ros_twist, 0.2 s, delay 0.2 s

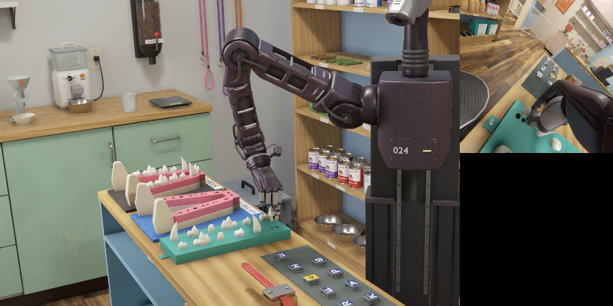R 143 -352 75, 0 0 -100, 77 64 0, 5, tips 13 26 105, 13 49 106, 5 37 58, -8 34 52, -18 33 47. Base. Camera 1787 19 712, -92 -27 -27, -27 96 -5

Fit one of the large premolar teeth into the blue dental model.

twist: {linear: {x: -0.049, y: -0.098, z: 0.014}, angular: {x: -0.06, y: 0.18, z: -1.18}}
gripper: {position: 0.000}
thumb: {thumb_x: 0.000, thumb_y: 0.000, thumb_z: 0.000}
index: {index_x: 0.000, index_y: 0.000, index_z: 0.000}
middle: {middle_x: 0.000, middle_y: 0.000, middle_z: 0.000}
ring: {ring_x: 0.000, ring_y: 0.000, ring_z: 0.000}
little: {little_x: 0.000, little_y: 0.000, little_z: 0.000}
cmd_vel: {linear: {x: 0.000, y: 0.000}, angular: {z: 0.00}}
